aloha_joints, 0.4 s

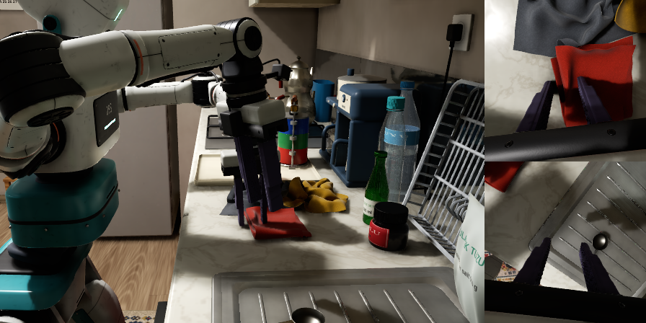R joints 136 54 -117 104 -70 88 14, 463 -285 172, 18 0 -98, 50 -86 9, 50. L joints 94 8 -92 84 91 -89 -8, 465 -20 17, 5 1 -100, 99 11 5, 42. Torso joints 333. Base. Camera 389 -973 446, 5 96 -29, 100 -5 0
[1.638, 0.139, -1.600, 1.461, 1.592, -1.553, -0.142, 0.33, 2.368, 0.949, -2.045, 1.819, -1.225, 1.532, 0.250, 0.39, 0.333, 0.000, 0.000, 0.000]

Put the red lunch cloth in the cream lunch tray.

[1.631, 0.138, -1.604, 1.461, 1.586, -1.548, -0.141, 0.33, 2.368, 0.949, -2.046, 1.819, -1.225, 1.532, 0.250, 0.39, 0.333, 0.000, 0.000, 0.000]
